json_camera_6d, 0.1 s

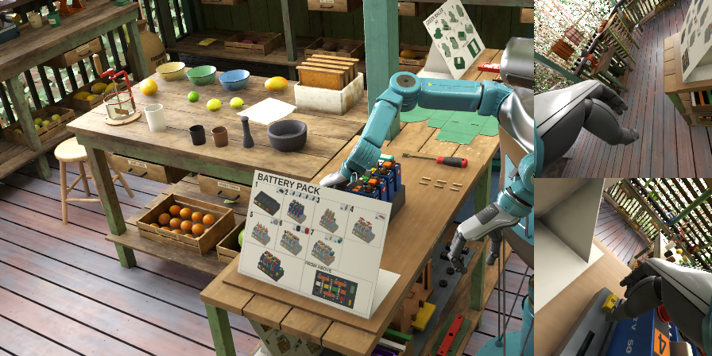R 199 88 1885, 13 85 51, -83 -20 53, 45, tips 14 12 127, 18 85 129, 5 59 113. L 415 167 1264, 12 85 51, 98 -17 5, 43, tips 15 -18 125, 21 -76 126, 5 -76 126. Base. Camera 2036, -12 -85 -51
{"right": {"position": [0.199, 0.088, 1.885], "rotation": [-0.548, 0.490, -0.678, -0.827, -0.195, 0.527], "gripper": 0.045, "thumb": [0.014, 0.012, 0.127], "index": [0.018, 0.085, 0.129], "middle": [0.005, 0.059, 0.113]}, "left": {"position": [0.415, 0.167, 1.264], "rotation": [-0.128, -0.496, 0.859, 0.984, -0.169, 0.049], "gripper": 0.043, "thumb": [0.015, -0.018, 0.125], "index": [0.021, -0.076, 0.126], "middle": [0.005, -0.076, 0.126]}, "base": [0.000, 0.000, 0.000]}

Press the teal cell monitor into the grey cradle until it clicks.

{"right": {"position": [0.199, 0.088, 1.886], "rotation": [-0.548, 0.490, -0.678, -0.827, -0.195, 0.527], "gripper": 0.096, "thumb": [0.015, -0.014, 0.122], "index": [0.020, 0.103, 0.125], "middle": [0.004, 0.099, 0.126]}, "left": {"position": [0.415, 0.167, 1.264], "rotation": [-0.128, -0.496, 0.859, 0.984, -0.169, 0.049], "gripper": 0.043, "thumb": [0.015, -0.018, 0.125], "index": [0.021, -0.076, 0.126], "middle": [0.005, -0.076, 0.126]}, "base": [0.000, 0.000, 0.000]}
